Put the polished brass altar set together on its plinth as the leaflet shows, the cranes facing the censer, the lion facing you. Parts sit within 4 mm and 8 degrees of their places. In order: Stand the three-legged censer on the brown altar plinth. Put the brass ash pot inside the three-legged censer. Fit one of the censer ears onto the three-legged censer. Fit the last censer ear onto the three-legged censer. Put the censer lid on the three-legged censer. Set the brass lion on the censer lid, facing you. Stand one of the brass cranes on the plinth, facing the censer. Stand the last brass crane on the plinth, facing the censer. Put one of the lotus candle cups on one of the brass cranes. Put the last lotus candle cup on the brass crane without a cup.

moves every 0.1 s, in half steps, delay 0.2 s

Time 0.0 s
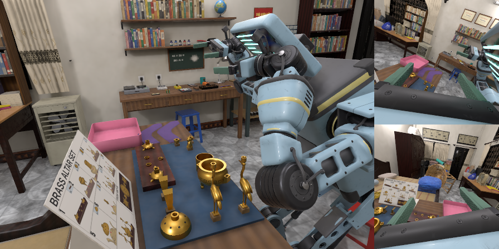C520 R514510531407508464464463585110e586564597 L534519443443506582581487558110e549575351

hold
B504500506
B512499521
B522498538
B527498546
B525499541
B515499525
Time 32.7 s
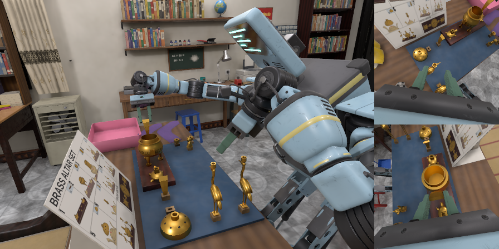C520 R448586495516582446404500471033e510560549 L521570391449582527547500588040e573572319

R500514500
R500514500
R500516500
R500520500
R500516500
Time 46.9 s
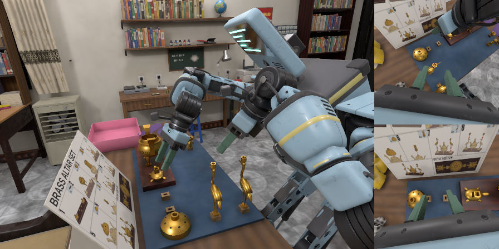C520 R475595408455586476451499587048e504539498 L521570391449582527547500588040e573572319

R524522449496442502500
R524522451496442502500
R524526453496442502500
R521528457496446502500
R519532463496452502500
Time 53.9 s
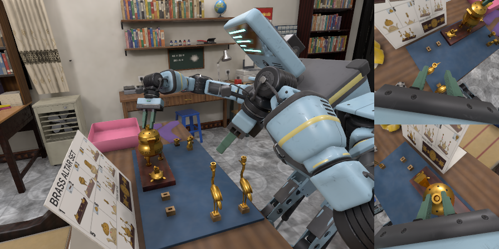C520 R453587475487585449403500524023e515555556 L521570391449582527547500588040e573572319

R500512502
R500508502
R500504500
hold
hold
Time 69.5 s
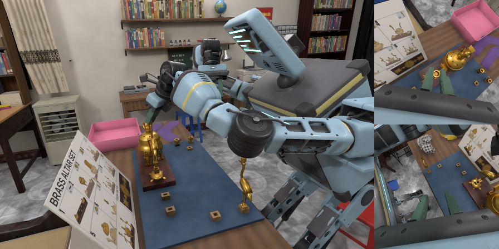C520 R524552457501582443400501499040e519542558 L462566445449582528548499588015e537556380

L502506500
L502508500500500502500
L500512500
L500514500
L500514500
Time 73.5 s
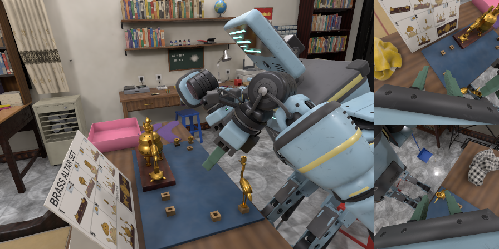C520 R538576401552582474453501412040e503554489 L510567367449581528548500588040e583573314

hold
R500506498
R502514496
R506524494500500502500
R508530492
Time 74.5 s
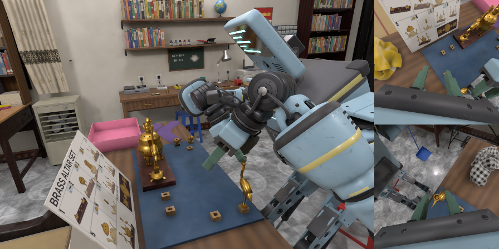C520 R541585399551582473453501412040e502559488 L510567367449581528548500588040e583573314

R500502500
hold
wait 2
R500498500
R500490500
R500480500
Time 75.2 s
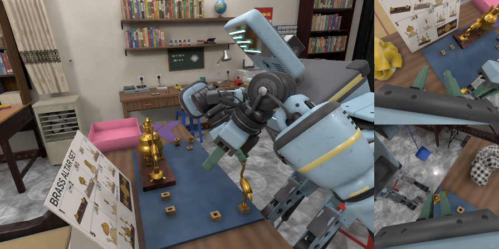C520 R541587399550582473453500412015e502560488 L510567367449581528548500588040e583573314

R498464506500504500500
R492452514500512500500e499466520
R481452533500524500500e492466554 Le502498500
R470460553498538500500e489472584 L500500502
R460472569500548498500e490484608
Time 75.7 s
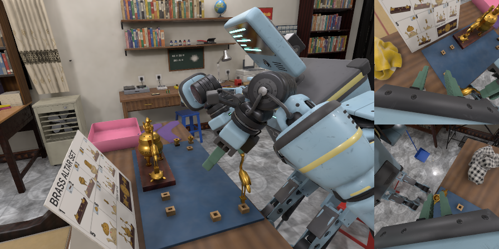C520 R539578401548582470447501415015e502555490 L510567367449581528548500588040e583573313

R456472575500554500500e500474614
R453480579500556500500
R451482578500558500500
R449484578500558500500
R449488578500556500500
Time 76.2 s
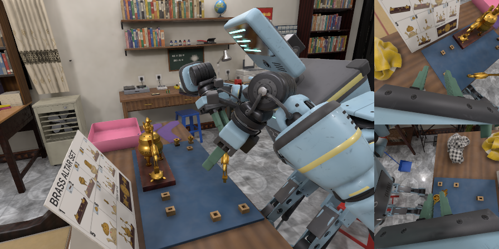C520 R528571420529582451414500450015e502549518 L510567367449581528548500588040e583573314

R447486576500556500500
R447486576500558500500e541484587
R445488576500558500500e543486579
R445488576500558500500e542494571
R445488576500556500500e538500559
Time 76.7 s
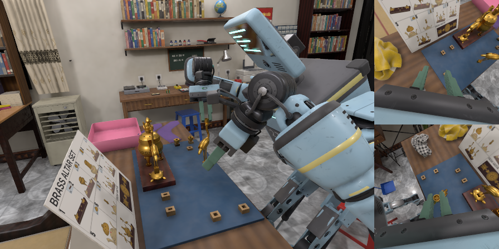C520 R513568441499582443400500502015e510545545 L510567367449581528548500588040e583573314

R442488576500558500500e538498553
R442490574500558500500e535498545
R442490574500558500500e531500539
R440490574500556500500e525502529
R438490574500558500500e521502525
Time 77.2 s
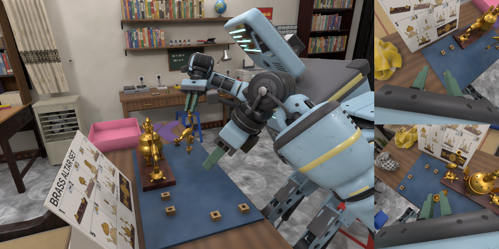C520 R498565462469582452416500554015e521544561 L510567367449581528548500588040e583573314

R436490572500558500500e515498517
R436492572500558500500
R434492572500558500500
R432492570500558502500
R430494568500556502500
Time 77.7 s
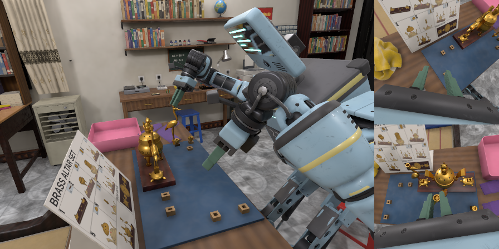C520 R480563482449583475456500590015e526544566 L510567367449581528548500588040e583573314

R428496566500556500500
R424496564500558500500e485488479
R420498557500558500500e479486471
R416502547500556500500e469488459
R419508535500552500500e466490453
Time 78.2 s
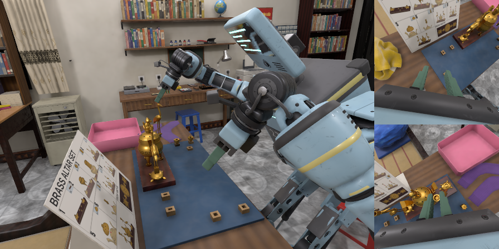C520 R460562501443582505509500600015e524544564 L510567367449581528548500588040e583573314

R433514524500542500500e469494457
R452520512500530500500e475500465
R474522505e487502482
R490516500502504502500
hold
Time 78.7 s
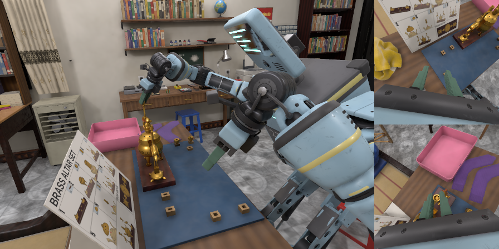C520 R443566509450582527547500588015e517542554 L510567367449581528548500588040e583573314

R500500498500500500500
hold
R500500498
hold
hold
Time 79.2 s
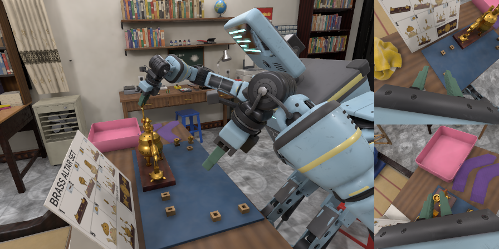C520 R442567509450582527548500588015e516542553 L510567367449581528548500588040e583573314

R504500500502500500500
R508504502502500498500
R506508502
R502510502
R500506500
R500504500
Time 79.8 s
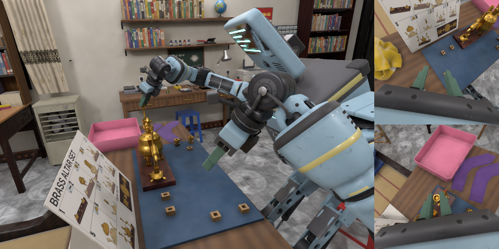C520 R443569509450582528548499588015e516543553 L510567367449581528548500588040e583573314

R500508498
R500512500
R500514500
R500514500
R500512500
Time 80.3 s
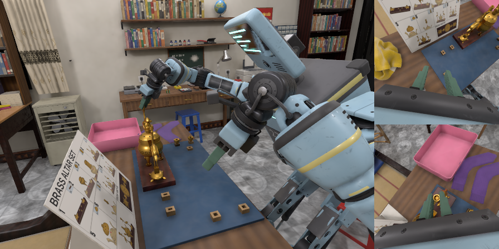C520 R443572509450582528547499588015e516544554 L510567367449581528548500588040e583573314

R500510500
hold
hold
hold
R500502500500500500525
hold
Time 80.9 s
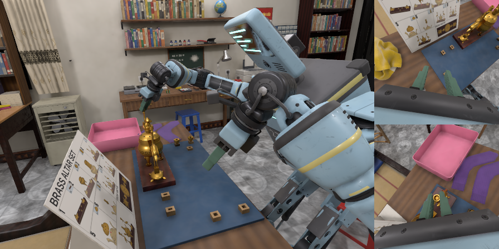C520 R443574509450582528548499588015e516545554 L510567367449581528548500588040e583573314

hold
hold
R502498500
R504490498
R506478496
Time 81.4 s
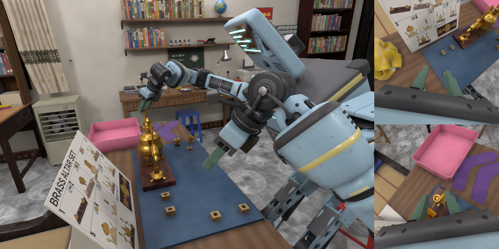C520 R443574509450582528548499588040e516545554 L510567367449581528548500588040e583573314

R516466497500496500500
R532460501502490500516
R554472514500476500500
R571492526500464500500
R581520537500454500500
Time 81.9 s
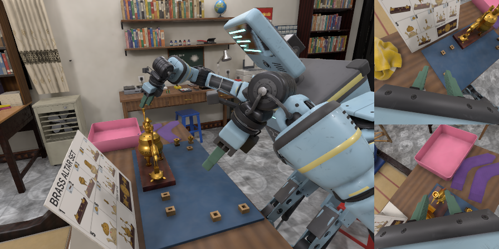C520 R447568508449582526544499590041e517543556 L510567367449581528548500588040e583573314

R581546541500448498500
R575568544500444498500
R565580544500444498500
R555590540500446498500
R547598536500446500500
